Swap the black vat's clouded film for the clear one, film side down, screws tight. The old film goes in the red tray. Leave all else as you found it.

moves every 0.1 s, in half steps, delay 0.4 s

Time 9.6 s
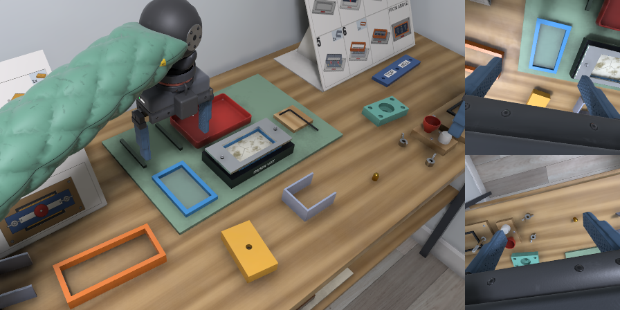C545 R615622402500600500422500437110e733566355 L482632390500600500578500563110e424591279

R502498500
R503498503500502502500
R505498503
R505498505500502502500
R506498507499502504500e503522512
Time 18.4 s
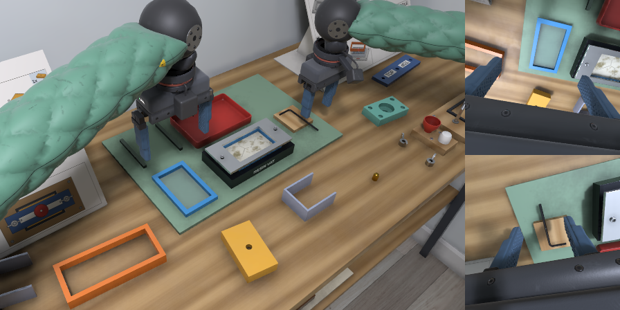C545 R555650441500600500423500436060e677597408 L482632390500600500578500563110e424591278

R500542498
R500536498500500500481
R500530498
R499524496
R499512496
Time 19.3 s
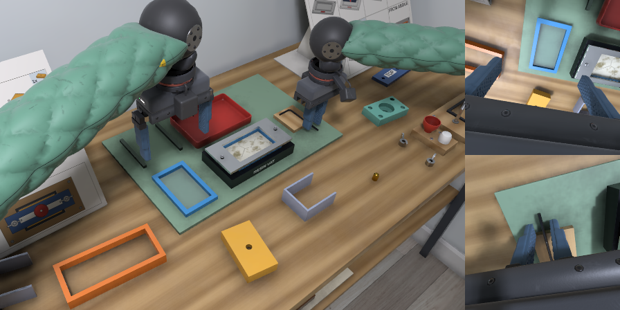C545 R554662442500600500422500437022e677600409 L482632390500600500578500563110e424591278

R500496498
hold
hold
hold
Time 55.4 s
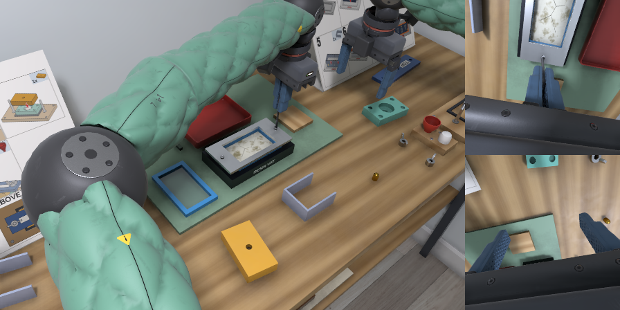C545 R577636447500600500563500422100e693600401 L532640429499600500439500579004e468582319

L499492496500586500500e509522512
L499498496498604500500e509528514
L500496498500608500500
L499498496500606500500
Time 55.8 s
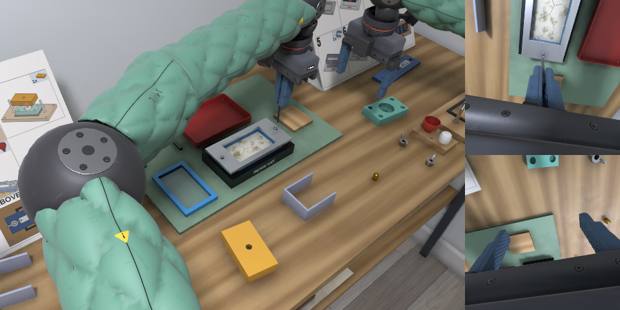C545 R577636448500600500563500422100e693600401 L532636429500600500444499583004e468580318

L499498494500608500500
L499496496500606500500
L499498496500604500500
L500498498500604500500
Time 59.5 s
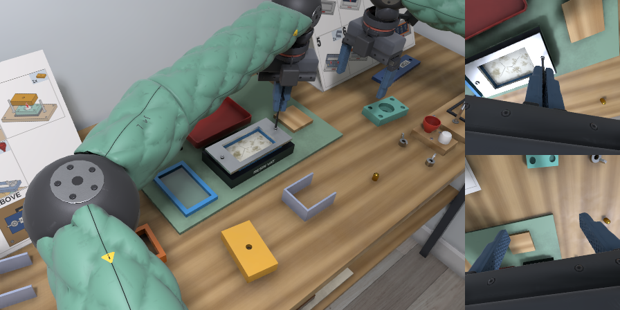C545 R577636448500600500563500422100e693600401 L532641429500600500599500512004e465592320

L499500496498450500500
L501500496498450500500
L501500496500450500500
L501500496500452500500
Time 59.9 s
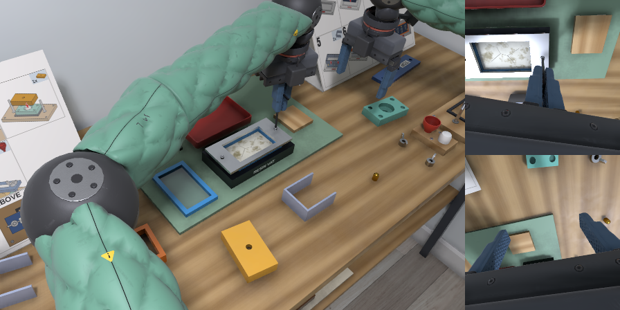C545 R577636448500600500563500422100e693600401 L531641428500600501589500546004e465591320

L499500496500454500500
L501502496500470500500
hold
L499504496
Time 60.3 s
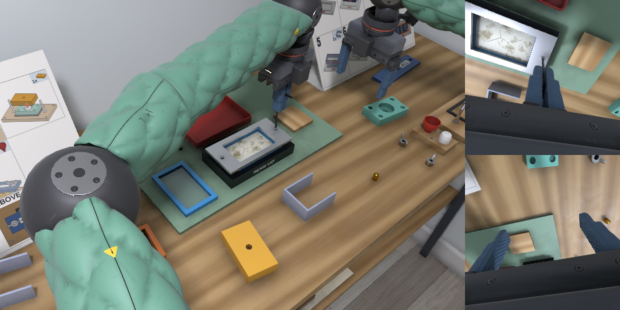C545 R577636448500600500563500422100e693600401 L532641429500600500566500575004e466589319

L499506496
hold
hold
hold
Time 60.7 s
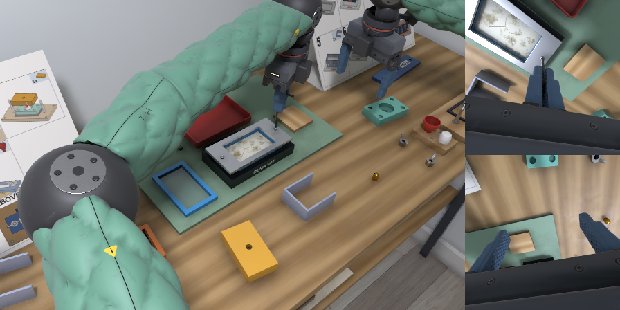C545 R577636447500600500563500422100e693600401 L532641428500600501548499588004e466588319

L501504496
L501502496
hold
L499502496498496500500
L499502496498480500500
L501502496500462500500
L501502496500452500500
L501502496500452500500
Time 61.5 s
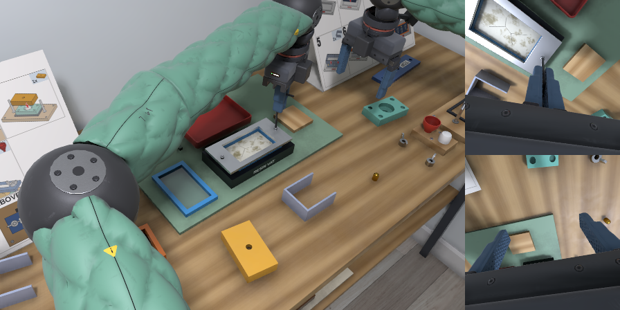C545 R577636448500600500563500422100e693600401 L532641428500600501547500588004e466588319

L501502496500452500500
L501502496500450500500
L501502496498452498500
L501502496498450498500
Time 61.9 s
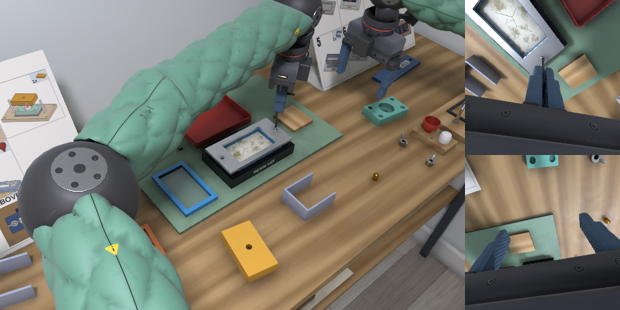C545 R577636447500600500563500422100e693600401 L532641428500600501521500598004e466587319

L501502496500452500500
L501502496500452500500e516498509
L501502496500450500500
L501502496498450500500
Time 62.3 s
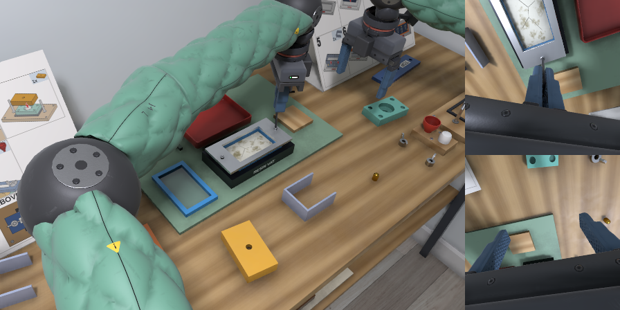C545 R577636448500600500563500422100e693600401 L532641428500600500484500599004e466586319

L501502496498452500500
L501502496500454500500
L501502496500470500500
L501504496
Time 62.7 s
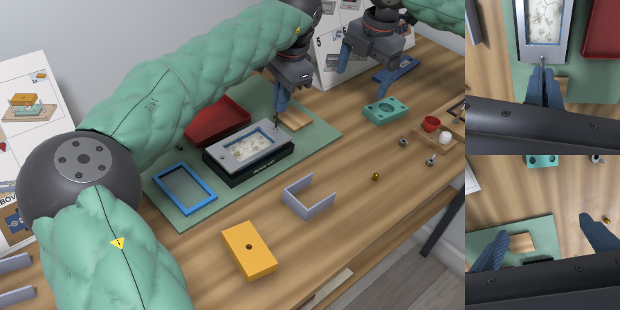C545 R577636447500600500563500422100e693601401 L532641428500600501449499586004e467583318

L501506496
L501508496
hold
hold
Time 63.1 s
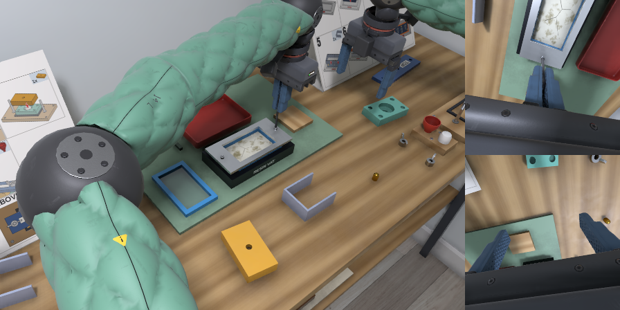C545 R577636447500600500563500422100e693601401 L532641428500600501429499570004e467581318

hold
L502504498
L502500498
hold
L501500496500496500500
L501500496500480500500
L501500496500462498500
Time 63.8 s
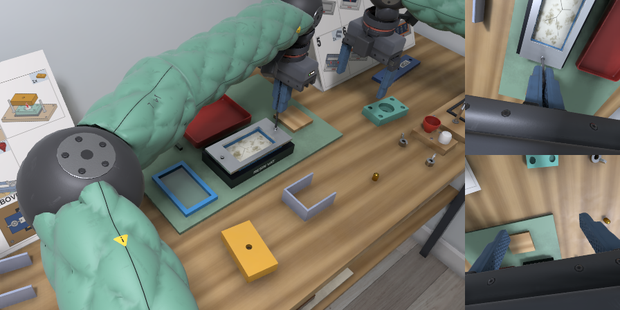C545 R577636447500600500563500422100e693601401 L532641428500600500429499570004e468581318

L502500498500452500500
L502500498500450500500
L502500498500452500500
L501500496500452500500
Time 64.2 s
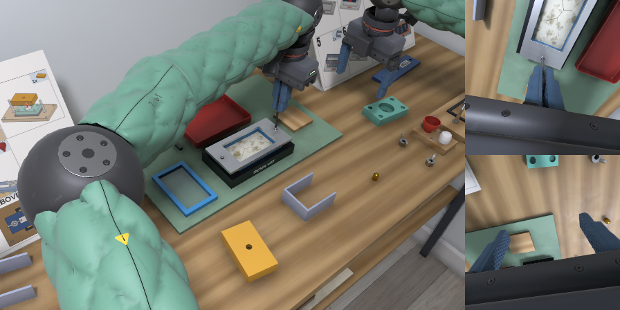C545 R577636448500600500563500422100e693601401 L532641429499600500424500565004e468581318

L502500498500450500500
L502500498500450500500
L502500498500450500500
L502500498502450500500
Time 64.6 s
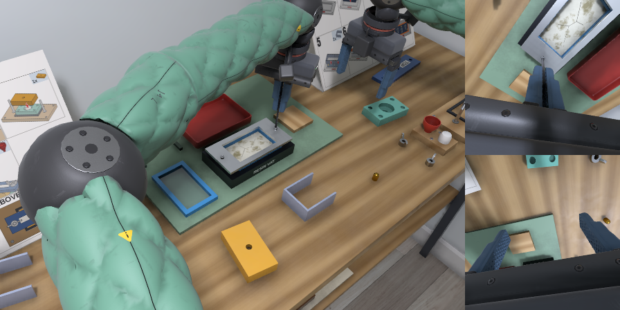C545 R577636447500600500563500422100e693601401 L532641429500600500406500534004e468579318

L502500498502452500500
L502500498500452500500e516500509
L502500498500452500500
L502500498500454500500
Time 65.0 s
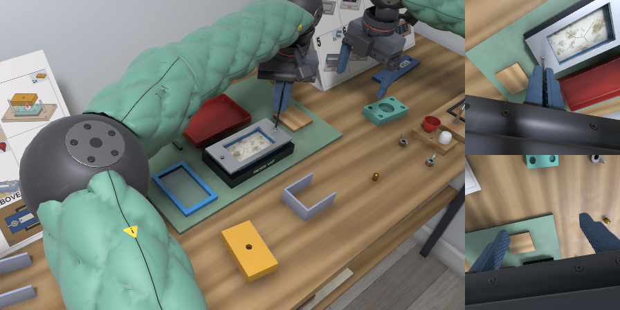C545 R577636448500600500563500422100e693601401 L532641429499600500400499498004e469577318

L502502498500472498500
L502504498502490498500
hold
L502506498
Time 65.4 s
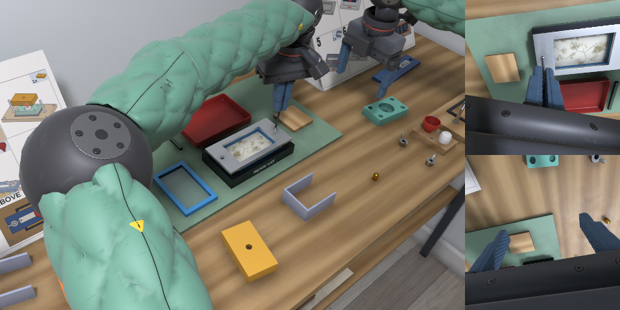C545 R577636448500600500563500422100e693600401 L532641429499600500407499462004e471574318

hold
hold
hold
L502502498500460500500
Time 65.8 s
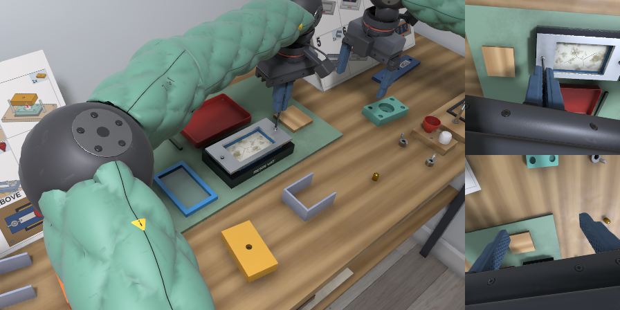C545 R577636447500600500563500422100e693600401 L532641429500600500413500450004e471573317

L502502498500418500500
L502502498502400500500
L500502498502402500500e525486509
L500502498500400498500
L500502498500400500500
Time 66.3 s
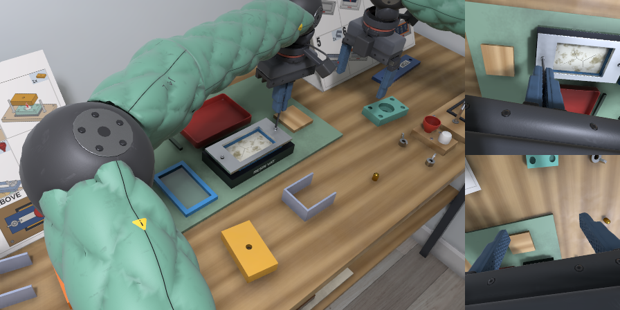C545 R577636448500600500563500422100e693600401 L532641429499600500419499441004e471572317

L502502498500402502500
L502502498500400502500
L500502498502402500500
L499502496502406500500
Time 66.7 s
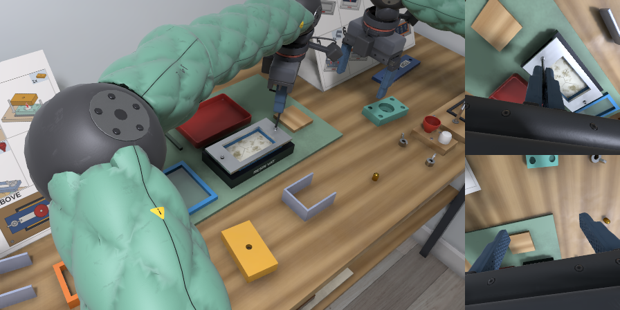C545 R577636447500600500563500422100e693600401 L532641429500600499482499402004e474566317

L499502496500442500500
L499500496
L499494496
L499490496
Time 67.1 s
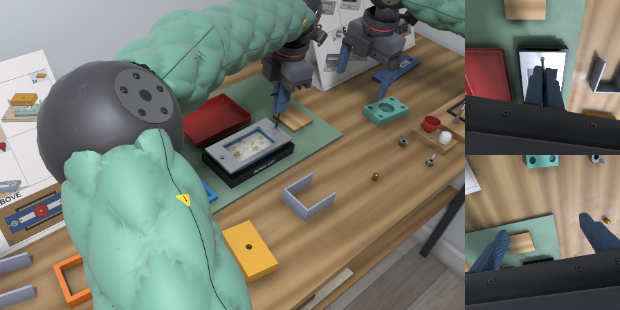C545 R577636448500600500563500422100e693600401 L532641429500600500553500415004e478560316

L499488496500498502500
L499490496500506502500
L499494496500548500500
L500496498500592500500
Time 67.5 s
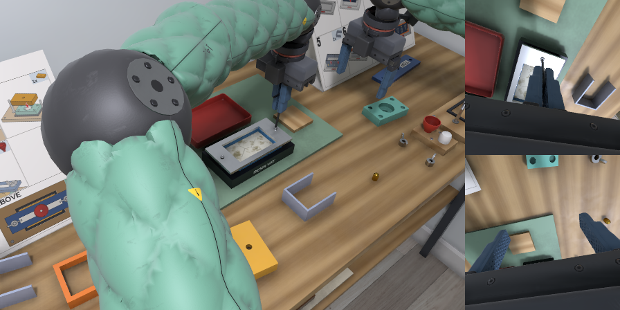C545 R577636448500600500563500422100e693600402 L532641429501600500573499431004e480558315

R500498498 L498498498500610500500
L500498498500610500500
L502498498502610500500e493542516
L503496495502612500500
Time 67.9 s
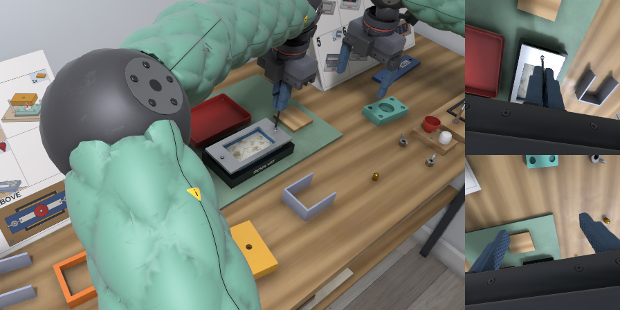C545 R577636447500600500563500422100e693600401 L532640429500600500562500421004e479558315

L501496496500608500500
L499498496500612500500
L500498498500612500500
L499498496500612500500
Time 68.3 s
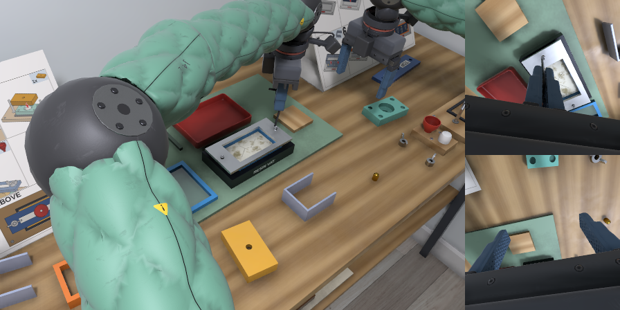C545 R577636448500600500563500422100e693600401 L531640429500600500482500402004e474566316

L501498496500610500500
L501496496500610500500
L500496498500608500500
L499498496500612500500e503534512
